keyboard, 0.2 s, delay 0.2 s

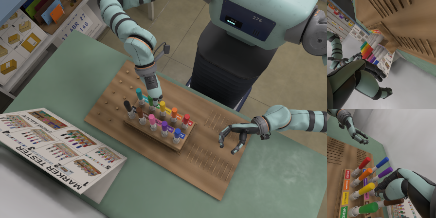R -35 726 300, 0 100 0, 27 0 -96, 0, tips 12 37 104, 18 43 106, 3 43 105. L 201 774 142, -54 -1 -84, 84 -7 -54, 26, tips 13 -20 105, 18 -59 105, 4 -59 106. Base. Camera 922, -2 94 34, 100 2 0

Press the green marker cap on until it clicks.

R> a2 f10 w1
